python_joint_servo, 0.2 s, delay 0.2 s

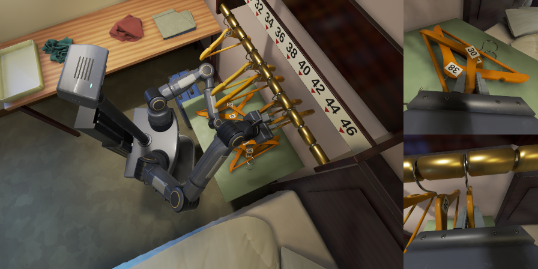R joints 13 44 91 63 94 -67 23, 631 -52 1289, 80 38 -46, 43 -90 0, 14. L joints 30 79 49 108 19 -41 92, 570 3 765, 71 -44 -55, -49 -87 7, 22. Torso joints 452. Base. Camera 391 -331 1966, -5 32 -95, 100 3 -4
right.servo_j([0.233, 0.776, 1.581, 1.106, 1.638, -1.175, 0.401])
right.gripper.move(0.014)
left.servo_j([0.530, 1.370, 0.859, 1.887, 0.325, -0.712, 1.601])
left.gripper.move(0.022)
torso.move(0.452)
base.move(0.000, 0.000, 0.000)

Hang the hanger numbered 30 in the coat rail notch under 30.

right.servo_j([0.233, 0.774, 1.581, 1.109, 1.638, -1.177, 0.404])
right.gripper.move(0.044)
left.servo_j([0.520, 1.276, 0.886, 1.925, 0.411, -0.661, 1.585])
left.gripper.move(0.001)
